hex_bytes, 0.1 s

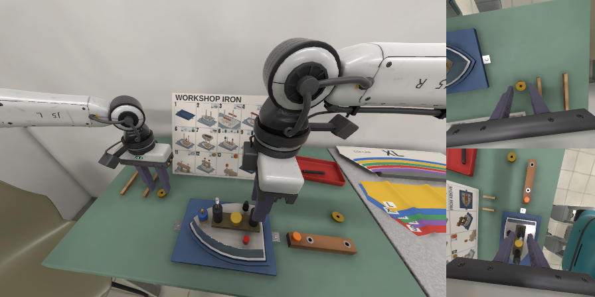R 75 297 171, 0 100 0, -11 0 -99, 36. L -205 400 294, 0 100 -1, -99 0 11, 40. Base. Camera 444, 0 63 78, 100 0 0

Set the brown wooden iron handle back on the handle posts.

8AE80477C800800800AC9800800800800800800B09800800800
